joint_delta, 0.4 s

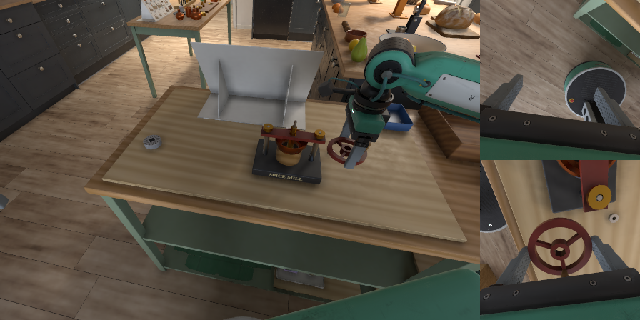R joints 101 73 -91 122 -82 96 -17, 462 -357 155, 0 0 -100, 92 -40 0, 91. L joints 98 81 -80 121 100 -104 42, 436 419 191, 0 0 -100, 0 -100 0, 110. Torso joints 534. Base. Camera 132 -17 525, 68 -14 -72, -21 -98 0

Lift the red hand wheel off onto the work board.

R410579462545408414463490 L500500500500499500500500 B500500500
